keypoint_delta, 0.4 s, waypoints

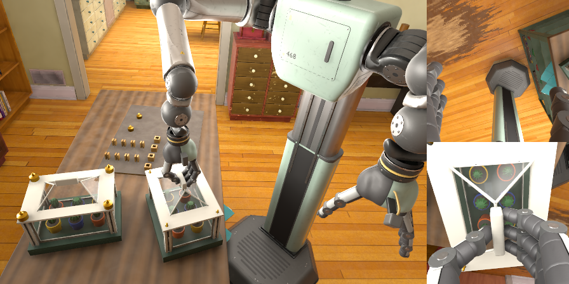R -53 643 644, 5 100 2, 93 -6 37, 8, tips 0 -13 144, 23 13 146, 0 12 147, -23 12 146. L 321 470 364, 1 100 0, -91 0 41, 126, tips 0 76 145, 23 -74 147, 0 -74 147, -23 -74 147. Base. Camera 847, 4 61 79, 100 -6 0

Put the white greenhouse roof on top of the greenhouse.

R501502500495500500503499503t500499500i500501500m500501500r500501500 L500500500 B500500500
